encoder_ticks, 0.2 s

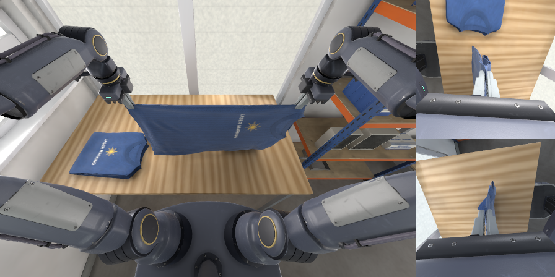R joints 5 9 1 81 -20 78 -94, 464 -341 384, 17 0 -98, -98 0 -17, 4. L joints 11 9 17 85 -24 79 -83, 463 291 385, 18 0 -98, 98 0 18, 4. Torso joints 550. Base. Head 0 54. Camera 45 0 754, 58 0 -81, 0 -100 0
2111,2149,2065,2974,1825,2939,980,4,2172,2149,2237,3013,1775,2942,1100,4,550,0,0,2048,2048,2667

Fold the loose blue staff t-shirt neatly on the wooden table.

2120,2124,2058,3041,1825,2917,979,0,2184,2124,2229,3080,1785,2919,1098,0,550,0,0,2048,2048,2667
